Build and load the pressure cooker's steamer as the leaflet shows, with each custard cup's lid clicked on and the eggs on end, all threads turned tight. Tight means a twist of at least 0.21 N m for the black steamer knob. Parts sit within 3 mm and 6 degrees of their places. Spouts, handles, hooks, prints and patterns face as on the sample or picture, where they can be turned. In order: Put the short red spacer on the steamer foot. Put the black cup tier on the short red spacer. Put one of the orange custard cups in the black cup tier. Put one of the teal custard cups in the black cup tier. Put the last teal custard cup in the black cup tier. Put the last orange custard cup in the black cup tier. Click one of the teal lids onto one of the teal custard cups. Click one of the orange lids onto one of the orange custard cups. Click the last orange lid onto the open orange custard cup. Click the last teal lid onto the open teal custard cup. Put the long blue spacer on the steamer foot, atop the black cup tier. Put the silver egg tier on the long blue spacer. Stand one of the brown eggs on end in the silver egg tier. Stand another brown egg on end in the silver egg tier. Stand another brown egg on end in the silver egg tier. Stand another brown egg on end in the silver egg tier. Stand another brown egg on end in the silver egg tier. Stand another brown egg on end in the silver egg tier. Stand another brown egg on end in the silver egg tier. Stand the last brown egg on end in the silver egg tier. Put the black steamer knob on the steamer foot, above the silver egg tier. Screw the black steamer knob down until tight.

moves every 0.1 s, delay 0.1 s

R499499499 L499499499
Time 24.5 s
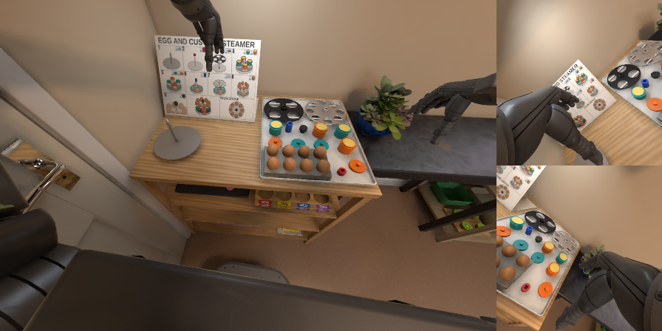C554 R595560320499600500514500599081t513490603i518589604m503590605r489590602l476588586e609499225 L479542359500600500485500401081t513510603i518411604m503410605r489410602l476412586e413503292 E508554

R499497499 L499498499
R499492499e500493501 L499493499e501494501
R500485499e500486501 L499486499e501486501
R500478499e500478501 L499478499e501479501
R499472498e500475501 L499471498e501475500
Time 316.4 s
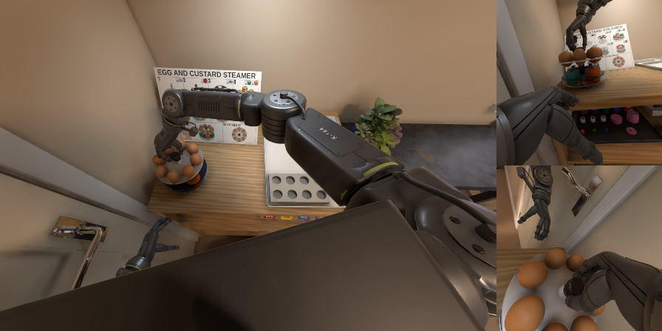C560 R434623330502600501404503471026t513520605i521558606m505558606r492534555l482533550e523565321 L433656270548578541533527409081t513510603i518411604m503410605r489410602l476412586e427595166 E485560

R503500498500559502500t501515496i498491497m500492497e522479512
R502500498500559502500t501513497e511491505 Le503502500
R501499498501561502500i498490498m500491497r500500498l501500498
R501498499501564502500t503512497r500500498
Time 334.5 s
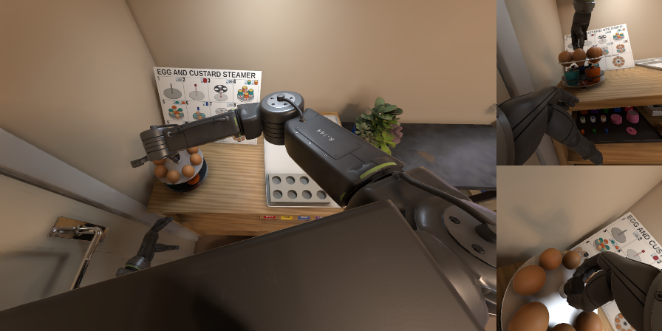C560 R434624330501600499459501591025t513521604i520559605m505558605r492535548l482534543e519567318 L433656270548578540533527409081t513510603i518411604m503410605r489410602l476412586e428595165 E485560

R502499499500445500500t500499500
R502499499500437500500t500498500i500502500m500502500e529487513
R502499499499435501500t500498500i500502500m500502500
R501499500499437501500t500497500i500503500m500502500
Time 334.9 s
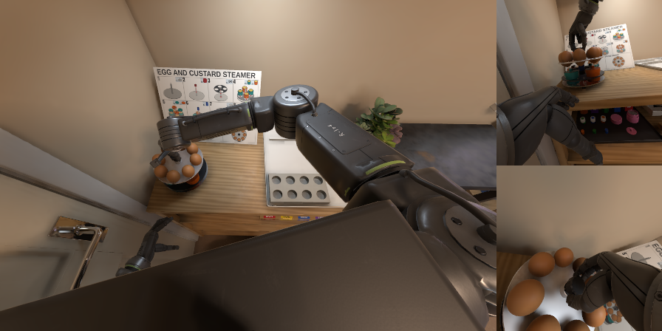C560 R434624329502600500413502549030t513519604i521562605m505561606r492534549l481533544e528564323 L433655270548578540533527409081t513510603i518411604m503410605r489410602l476412586e428595165 E485560

R500498501499439501500t500498500
R500498501499440501500i500501500m500500499
R500498500499439502500m500501499r500500502l501500501
R500499499499440502500t500499500l501500503
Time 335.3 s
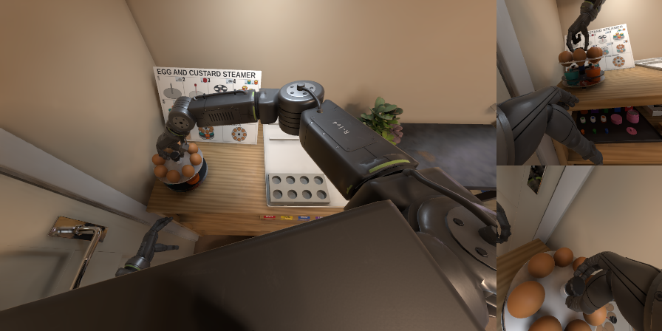C560 R434623330503600501403503478034t512517604i521564605m505563605r492534549l482533544e525567321 L433655270548578541533527409081t513510603i518411604m503410605r489410602l476412586e428595165 E485560

R500499498499445502500t500504500i499495500m501496500r500500506l501499506e450502476
R501498497499456501500i499494500
R501498497500474501500i500494500m500496500e466489485
R501499499500499500500t500498500i500494500m500495500
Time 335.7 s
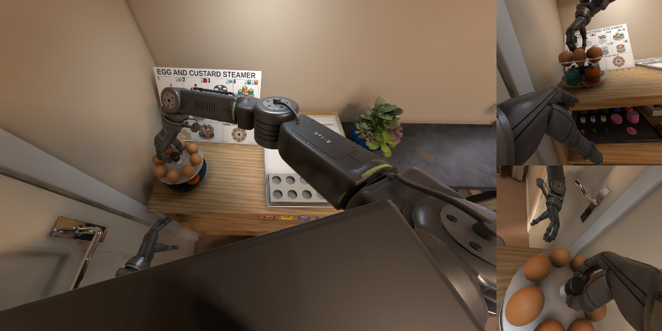C560 R434624330500600500433500426028t513519604i520559606m506560605r492533555l482532550e510568313 L433656270548578540533527409081t513510603i518411604m503410605r489410602l476412586e428596165 E485560

R502499500501523499500t500499500i500494500
R503499501501544499500i500499500m500498500
R503499501502557500500t500506499i499497499l500501499
R503499500501560501500t501512498i499494498m500496498r500500498l500500498e539474521
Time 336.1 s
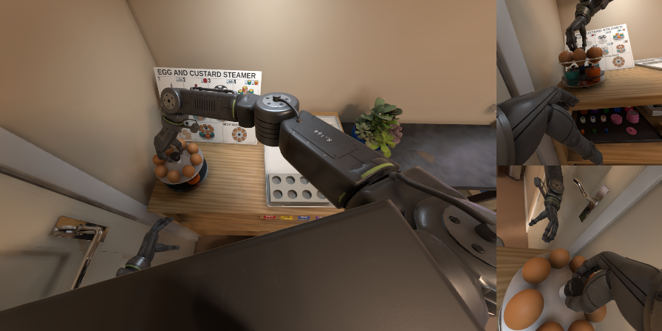C560 R434624330502600501415502448028t513517604i521557606m505558606r492534555l482532550e522566320 L433656270548578541533527409081t513510603i518411604m503410605r489410602l476412586e428596166 E485560

R503500499501559502500t501515497i498490497m500492497e526470514
R503500498500557502500r500500497l501500498e515486507
R502500498500557502500l501500498e507506501
R502499499501560503500r500500498
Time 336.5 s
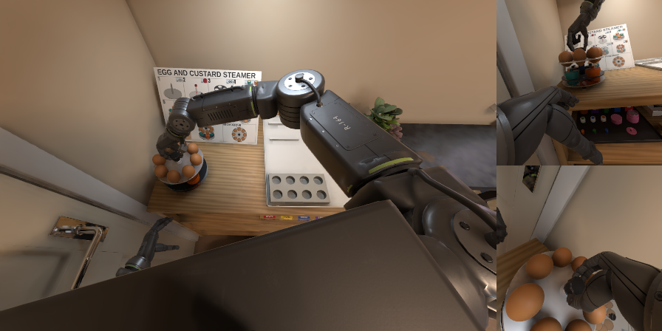C560 R434624330503600500401503516025t512521604i521557606m506559605r492534552l483533548e529560324 L433656270549577541533527409081t513510603i518411604m503410605r489410602l476412586e428596166 E485560

R502498499502564503500t503512497r500500498l500500498
R502498499502562502500r500500498l500500498
R501498499502554502500t502511497e471510487
R501498499501526501500t501505499i499495499m500496499
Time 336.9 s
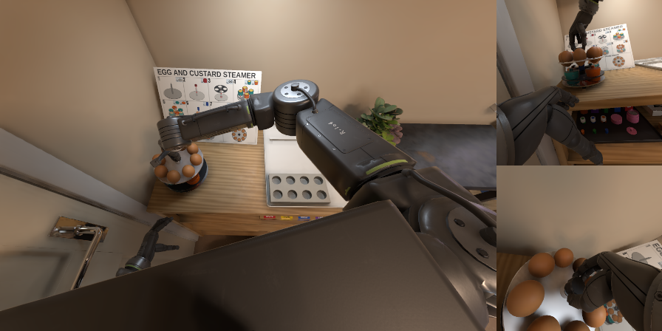C560 R434624330501600499443502582025t513521604i521558606m506559605r492533550l482533545e522565320 L433656270548578540533527409081t513510603i518411604m503410605r489410602l476412586e428595166 E485560

R502499499501488501500t499500500i500501500m500501500r500500501l500500501
R502499499501456500500t500499500
R503499499500439500500t500499500i500502500m500502500e527487512
R502499499500436500500t500498500i500502500m500502500
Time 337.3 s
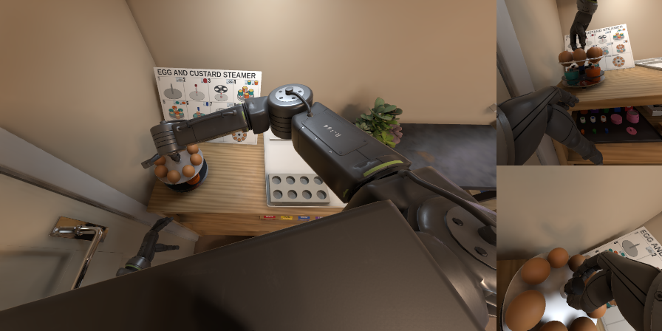C560 R434624330501600499426501567028t512520604i521560606m505561606r492533551l482533546e527564322 L433656270548578540533527409081t513510603i518411604m503410605r489410602l476412586e428596166 E485560

R501499500499438501500t500497500i500502500m500503500
R500498500500440501500
R499497501500440502500m500501499
R499497500499440502500i499502499m500500499r500500502l500500501
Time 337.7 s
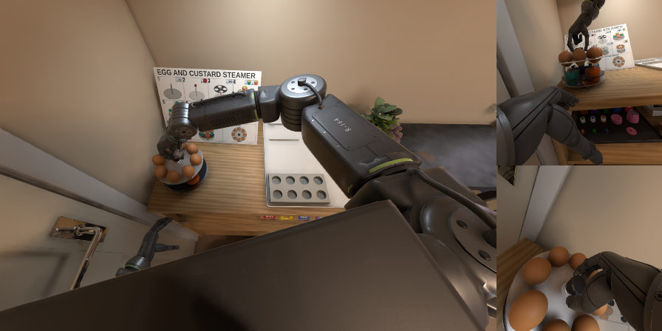C560 R434624330503600501401503490034t512517604i521563606m505564606r492533551l482533546e528564323 L433656270548578541533527409081t513510603i518411604m503410605r489410602l476412586e428596166 E485560

R500498499499440502500t500499500i499501499r500501503
R500499498498444501500t501503500i499494499m500497500r499501504l500500504
R501499497499454501500t501504500i500495500m500496500l500500503e451497476
R501499497500469501500i500496500m500496500r500500502
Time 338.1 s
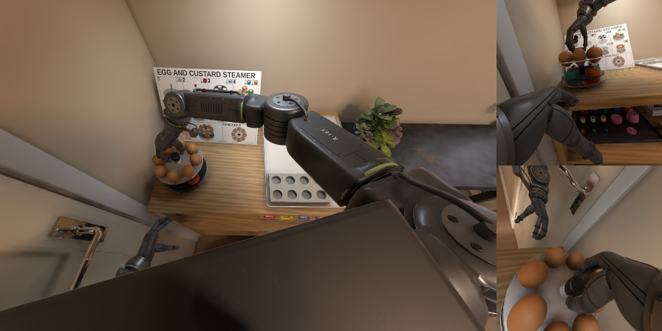C560 R434624330501600500424501435031t512518604i520561605m505562605r492534554l482533549e513568315 L433656270548578540533527409081t513510603i518411604m503410605r489410602l476412586e428596165 E485560

R501499499501494501500t500499500i500502500m500496500
R502499500501518500500m500496500e522498513
R502499501501541499500m500496500
R503499500501555500500m500501500
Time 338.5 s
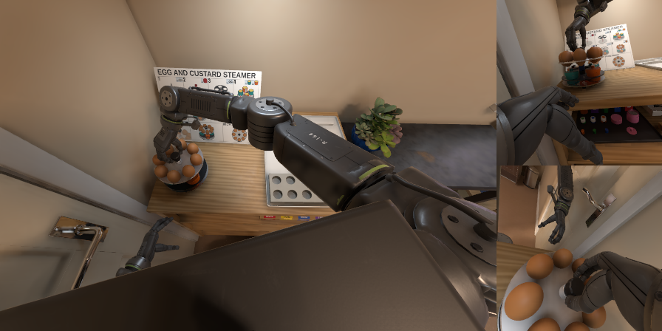C560 R434624330501600501421501438030t513517604i520561605m505558605r492534556l482533550e517567317 L433656270548578540533527409081t513510603i518411604m503410605r489410602l476412586e428596166 E485560

R503499499501560501500t500506499i500497500m500498499r500500499l500500499
R503499498500559502500t501512498i499494499m500494498r500500497l501500498
R502499496500557502500t501514497i499492499m500492497e516484508
R501499497500556502500r500500497l501500498e508503502
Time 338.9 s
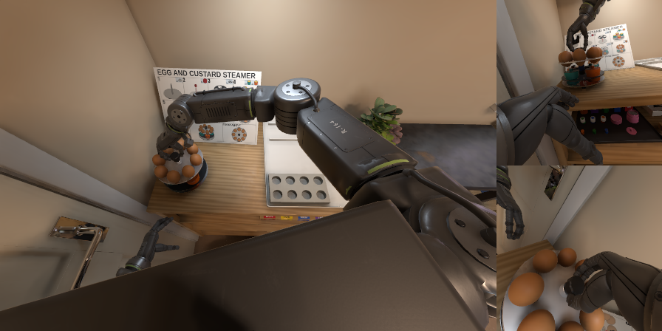C560 R434624330502600501400502496026t512521604i520560605m506559605r492534554l482533549e528560323 L433656270548578540533527409081t513510603i518411604m503410605r489410602l476412586e428596166 E485560

R501499498501559502500i499492498m499491497l501500498
R501498499501563502500t504511497r500500498
R501498499502562502500r500500498l500500498
R500497499502556502500r500500498l500500498
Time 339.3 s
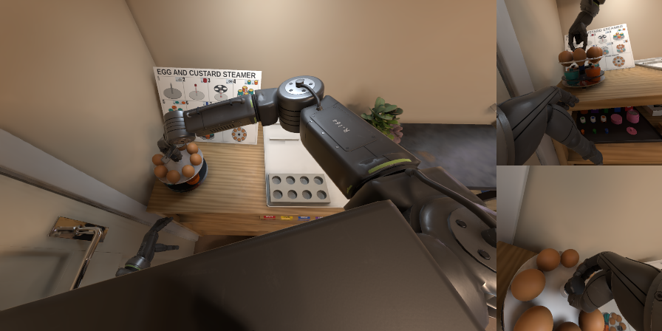C560 R434624330502600498428502569025t512522604i520560605m505559605r492534551l483533546e525564321 L433655270548578540533527409081t513510603i518411604m503410605r489410602l476412586e428595165 E485560

R501498498502543501500
R501497498502525501500t502512497i499493499r500500498l500501498
hold
R501498499
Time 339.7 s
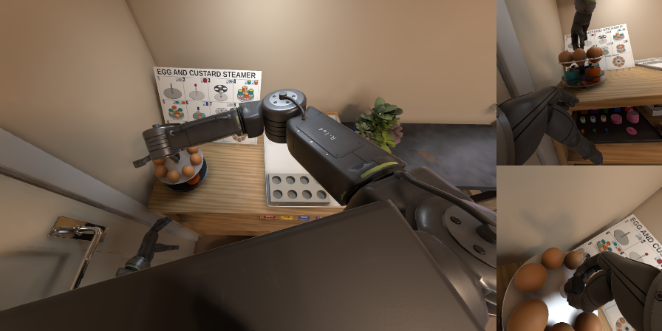C560 R434624329500600499458501591025t513521604i520559605m505558605r492534549l482533544e519567318 L433655270548578540533527409081t513510603i518411604m503410605r489410602l476412586e428595165 E485560

R501498499r499501499l500501499
R501498499500500500500
hold
hold
Rr500501499l500501500 Lt503499501i500498499
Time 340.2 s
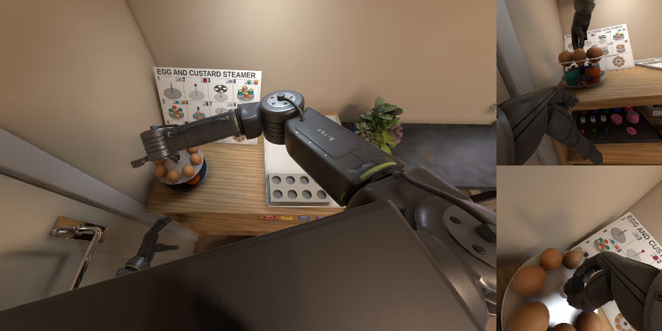C560 R434624329500600500459501591025t513521604i520559605m505558605r491535548l482535543e519567318 L433655270548578540533527409081t513510603i518411604m503410605r489410602l476412586e428595165 E485560

Lt526483502i501492496m500494499r500498499
Lt546457492i503478487m500485496r499490496l498497498
Lt545434475i504472481m500472489r498484493l495492494
Lt516426462i504476481m500473487r496474483l492488489
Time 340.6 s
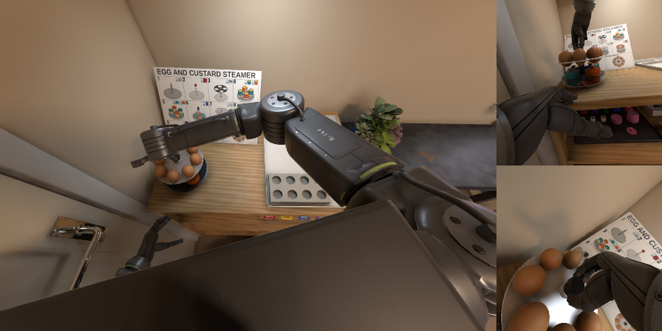C560 R434624329500600500459501591025t513521604i520559605m505558605r491535547l482535543e519567318 L433655270548578540533527409066t559471597i520393594m503394601r489400598l475410584e428595165 E485560

Lt491443467i502488488m500481488r497482488l492486486
Li501496496m500489490l495491491
Lt490490494i501498498m500496496r499495495l498497497
Lt496501503i501504504m500517511r500502502l499499498
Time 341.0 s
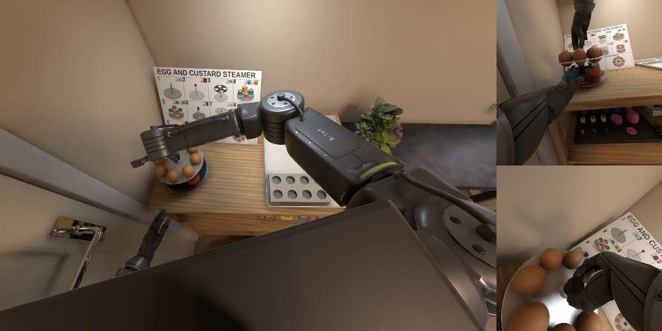C560 R434624329500600500459501591025t513521604i520559605m505558605r491535547l482535543e519567318 L433655270548578540533527409026t551416564i523381584m503374588r485381585l467399574e428595165 E485560

Lt493507510i502511510m501564515r502539517l501517511
Lt487513513i502518514m501588483r505579501l508552510
Lt480514512i502516511m501567452r506578462l514568483
Lt484510505i501509506m500528457r504544448l511548460
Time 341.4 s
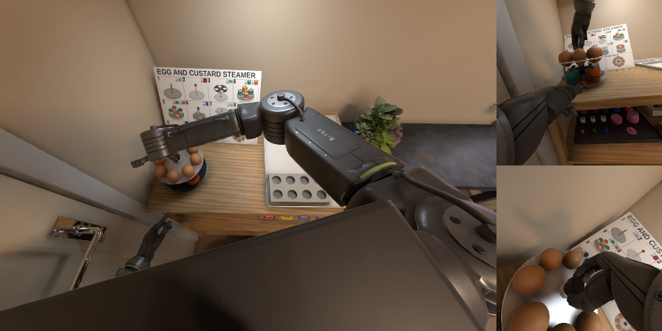C560 R434624329500600500459501591025t513521604i520559605m505558605r491535547l482535543e519567318 L433655270548578540533527409000t538428578i525398598m504463577r490459585l474452583e428595165 E485560

Lt490504500i499509504l507517466
Lt497502499i499507503m500500494l502501485
Lt499503501m500500495r500499497l501500495
R501498499500490500500t501507499i499496499m500496499 L501495500l500499496
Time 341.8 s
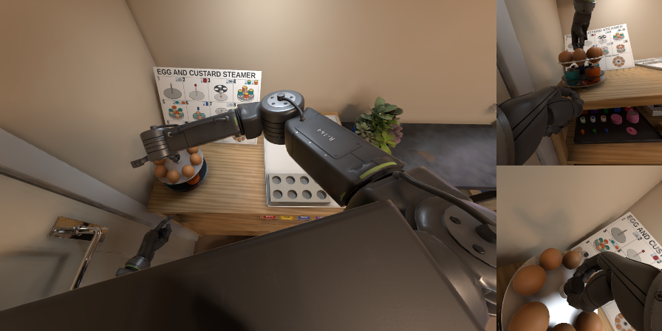C560 R434624329500600500459501591025t513521604i520559605m505558605r491535547l482535543e519567318 L433655270548578540533527409000t528432578i524407602m504467555r492469550l481470548e428595165 E485560

R501498499500470500500t500501500i500499500m500499500e518494509 L502485500501500501500i500501500
R501499499500450500500t500499500i500501500m500501500 L504474503503501504500l500499499
R502499499500438500500t500499500i500502500m500502500e529487513 L508466509506501510500
R502500499499434500500t500498500i500503500m500502500 L511465515509501515500
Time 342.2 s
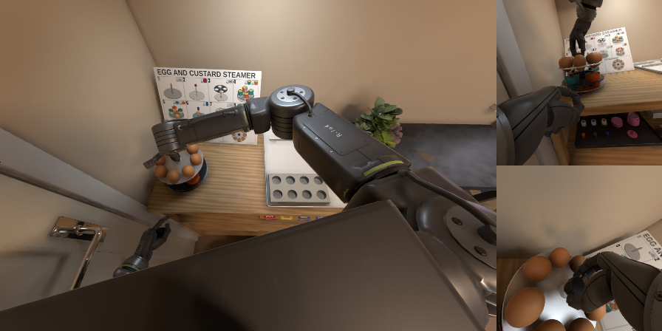C560 R434624329502600500421502561029t513520604i520561605m504561606r491535547l482535543e526565322 L434649271545579542531531410000t528434579i524408602m504467553r492468550l481468546e427593164 E485560

R502499500499436500500t500498500 L513471518511501517500
R501498501499439501500m500501499 L514478521512502518500
R500497501499440502500 L517483526512502518500
R499498500499439502500 L519486532511502518500
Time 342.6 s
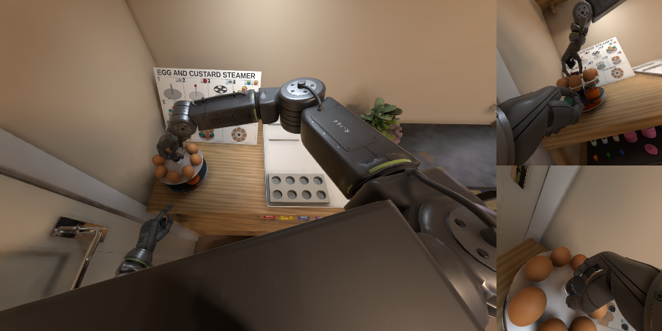C560 R434624330503600500400503491032t513518604i520563605m504562605r491535547l482535543e528565322 L438640279529580552521548415000t528435579i524408602m504467553r492468550l481468546e437598165 E485560

R500499499499439501500t500499500m501501500r500498502l500500502 L521490536510501516500
R500499498499441501500t500501501i500497500m501499501r500498508l501497507 L520493537508501513500
R500499497499451501500t500504501i500494500m501496501r500499508e445494474 L511497533506501508500
R500499496499464501500 L501500527503501505500e499520524
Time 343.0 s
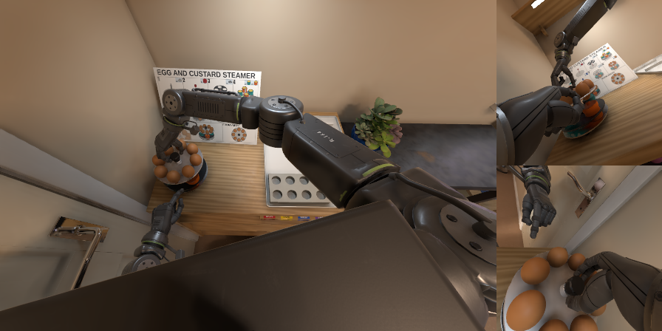C560 R434624330501600500433500426028t513519605i520559606m505560606r492533555l482532549e512568315 L444638293516578561510560420000t528435579i524408602m504467553r492468550l481468546e449608174 E485560

R501498498500489501500t500502500i500494500m500494500 L492502520e488515519
R501498499501513500500t500500499i500499500m500494500e519497512 L489503515501500501500
R502500500502537499500m500494499 L491506510
R503499501501554500500t500511498i499495499m500496498 L496508505
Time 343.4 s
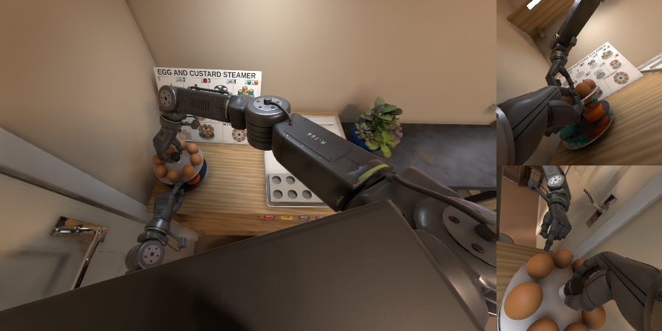C560 R434624330501600501426501433027t513517605i521558606m505557606r492534555l482532550e514566316 L441639298515578561509561421000t528435579i524408602m504467553r492468550l481468546e445612180 E485560

R503499499501559501500t501520495i498490497m500493496r500500498l500500498 L500508502
R503498498500558502500t503527492i498485496m499488495e531470518 L502506500
R503499498500554502500t503524492i498484495m499487495r500500497l501500498e516466511 L502504500
R503499497500553502500l501500498e508481506
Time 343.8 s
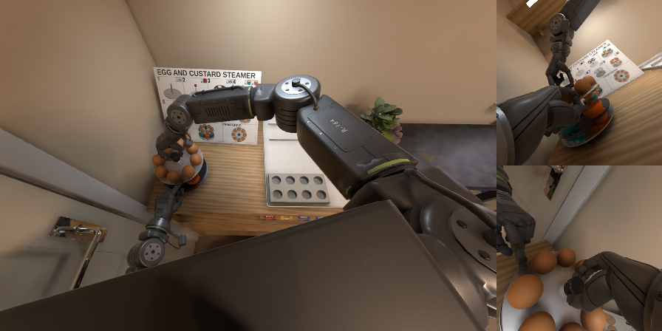C560 R434624330502600501400502496024t512521604i521557606m505557606r492534553l482532548e527558323 L440641299515577562509561421000t528435579i524407601m504467553r492468550l481468546e443612181 E485560

R502499497500552502500r500500498e504505501 Le501500501
R502498498500557502500r500500498l500500498 L502500499
R501498499501562502500 Li499502501
R501498499502561501500t506522493m500486494r500500498l500500498
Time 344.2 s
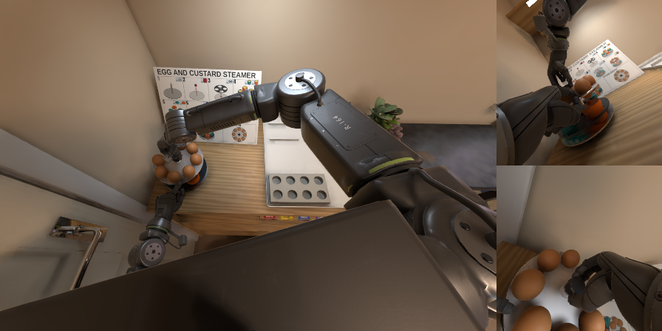C560 R434624329501600498419502559023t512522604i522557606m505558606r492533551l483533546e526561322 L441641299515577562510561421000t528435579i525406601m504467553r492468550l481468546e443612180 E485560

R501497498502553501500t505520494i497486496m500487495e473524485 Li499503501
R501498498502522501500t502510498i498493498m500494498
R501498498501484501500t499500500i500501500m500501500r500500501l500500501 Li500504502
R502498498500453500500t499499500m500501500
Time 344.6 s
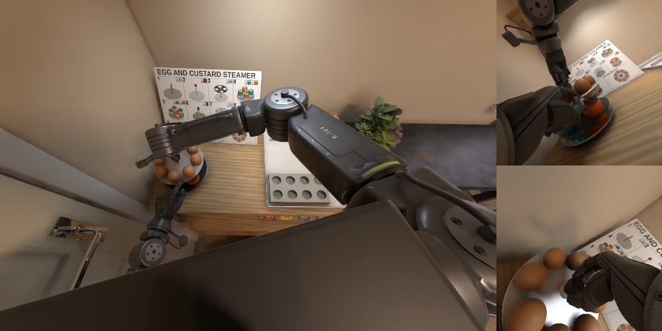C560 R434624329501600499437501578026t512520605i521559606m505559606r492533550l482533545e522566320 L441641299515577562510561421000t528435579i524406601m504467553r492468550l481468546e443612181 E485560

R502499499500437500500t500499500i500501500m500502500e527487512
R502499499500435500500t500498500i500501500m500501500
R501499500500437501500t500496500i500503500m500502500 Li499504501
R500498500500439501500t500496500i499504499m500503499r500500502l500500501
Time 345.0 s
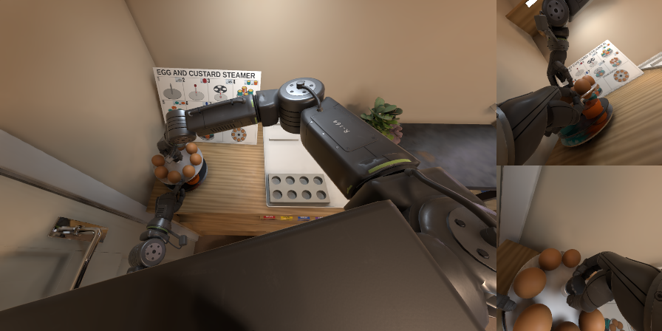C560 R434624329503600500402503521031t512518605i522562606m505563606r492533551l482533546e529563323 L441641299515577562510561421000t528435579i524407602m504467553r492468550l481468546e443612181 E485560

R499497501500439501500t501497500i499503499m501503499r500501503
R499498500499438501500i499501500m501501499l500500501 Li499505502
R499499499498439501500i499499500m500499500r500500503l500500501 Li500505502
R500499497498443502500t500505500i499496500m500496500l500500503
